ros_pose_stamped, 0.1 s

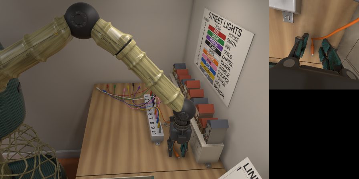R 848 -465 18, 0 -2 -100, 94 -35 1, 43. Base. Camera 483 -939 718, 27 79 -55, 95 -32 1
pose: {position: {x: 0.8475, y: -0.4645, z: 0.0185}, orientation: {x: 0.822, y: 0.570, z: -0.004, w: 0.007}}
gripper: {position: 0.0434}
base: {forward: 0.0000, left: 0.0000, turn_left: 0.000}

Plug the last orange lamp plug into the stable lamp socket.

pose: {position: {x: 0.8473, y: -0.4640, z: 0.0180}, orientation: {x: 0.821, y: 0.570, z: -0.005, w: 0.007}}
gripper: {position: 0.0472}
